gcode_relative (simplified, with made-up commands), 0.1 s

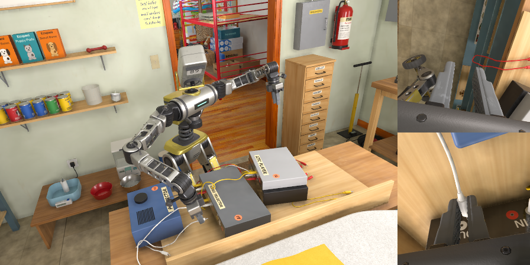R 472 -450 77, 14 21 -97, -83 56 0, 11. L 361 382 273, 16 4 -99, 86 -50 12, 24. Base. Camera 1066 -989 897, -63 62 -47, 73 67 -10

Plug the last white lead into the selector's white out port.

T1 G91 G1 X7.0 Y7.4 Z0.0 A0.0 B0.1 C1.1 S0.0
T2 G91 G1 X-0.7 Y0.4 Z0.0
M100 (base) 0.0 0.0 -1.0
